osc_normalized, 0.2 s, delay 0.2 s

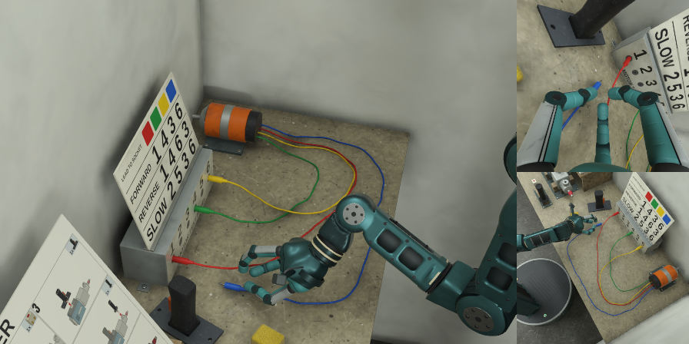R 486 -151 873, 79 -24 -56, 2 -91 41, 20, tips 0 -19 151, 16 9 150, -15 9 150. Camera 490 831 2063, -1 -73 -69, -100 0 1

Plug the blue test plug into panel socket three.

[0.029, -0.007, -0.054, 0.000, 0.000, 0.000, 0.69, 0.000, -0.049, 0.028, 0.068, 0.038, 0.037, -0.068, 0.038, 0.037]
